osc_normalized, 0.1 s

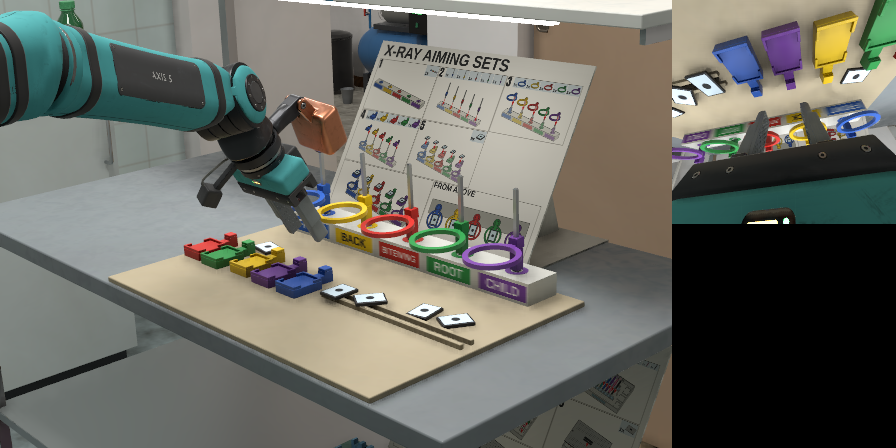R 542 414 78, 48 18 -86, -35 94 0, 45. Camera 92 -961 545, 32 90 -31, 94 -35 -4

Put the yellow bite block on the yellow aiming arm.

[-0.089, 0.060, -0.032, -0.007, 0.018, 0.003, 0.18]
